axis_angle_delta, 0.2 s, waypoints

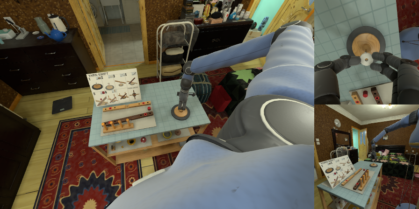R 520 -567 106, -1 0 -100, -73 68 1, 24, tips 0 -26 159, 15 22 160, -15 20 160. Base. Head -34 52. Camera 116 -52 941, 50 -34 -80, -56 -83 0

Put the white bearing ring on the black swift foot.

position: -0.4 -0.6 -0.5; rotation: -0.15 0.99 -0.03 0.4; gripper: 0.9; thumb: 0.0 0.6 -0.2; index: 0.0 -0.7 -0.3; middle: 0.0 -0.5 -0.2
base: 0.0 0.0 0.0
